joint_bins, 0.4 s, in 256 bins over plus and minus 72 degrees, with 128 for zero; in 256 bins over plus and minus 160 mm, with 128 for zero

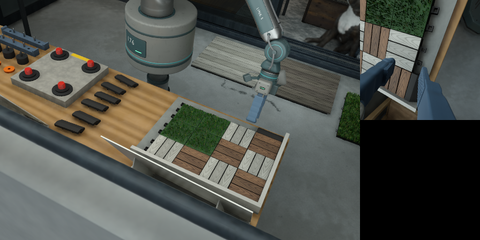R joints -86 56 77 -25 42 -4, 149 686 81, 29 10 -95, -90 -30 -31, 53. Torso joints 282. Base. Camera 1064 1111 919, -55 -48 -68, -71 70 8

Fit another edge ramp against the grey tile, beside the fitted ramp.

140 114 158 129 111 121 149 128 128 128 128
